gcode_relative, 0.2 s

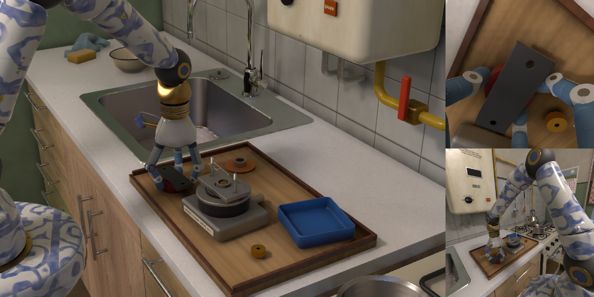R 433 170 34, -1 0 -100, 94 35 -1, 44, tips 0 -43 146, 20 12 146, -21 12 146. Base. Camera 308 -961 660, 17 88 -44, 98 -20 -2

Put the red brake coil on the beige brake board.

G91 G1 X0.0 Y0.0 Z0.0 A0.0 B0.0 C0.0 S48.0
M100 (thumb) 0.0 -14.4 2.6
M100 (index) 13.7 9.8 6.8
M100 (middle) -13.9 11.2 6.8
